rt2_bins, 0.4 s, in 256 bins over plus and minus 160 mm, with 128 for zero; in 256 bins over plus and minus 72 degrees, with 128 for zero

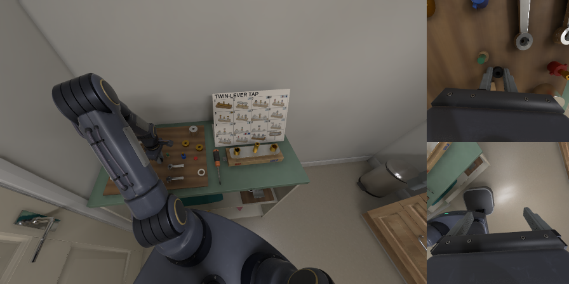R 331 -350 1287, 0 0 -100, 0 -100 0, 110. L 309 476 886, 0 0 -100, -95 -31 0, 23. Base. Head 25 52. Camera 40 33 1584, 56 27 -78, 43 -90 0

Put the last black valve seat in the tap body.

0 128 128 128 128 128 128 0 129 126 142 128 128 129 254 128 128 128 128 128
